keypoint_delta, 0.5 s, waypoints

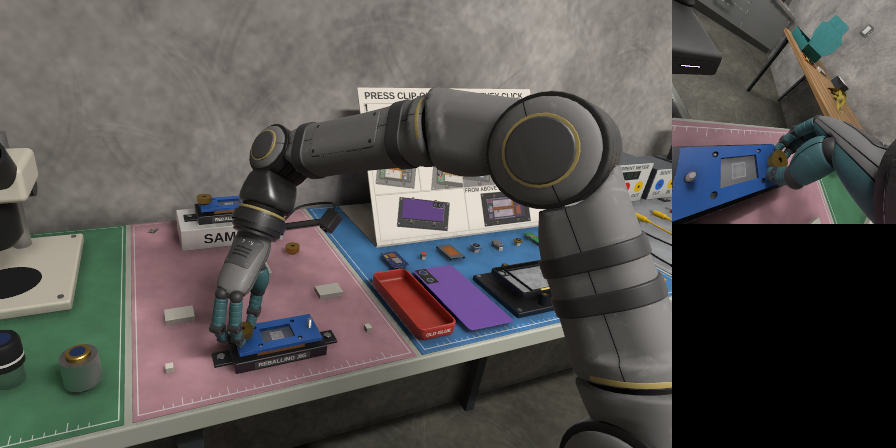R -85 365 451, 0 100 0, -42 0 -91, 19, tips 12 23 105, 20 55 105, 5 55 105. Base. Camera 407, 3 43 90, 100 -7 0

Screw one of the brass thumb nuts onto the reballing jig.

R499500500508501461494501535t502512497i500495499m500496498 B500500500
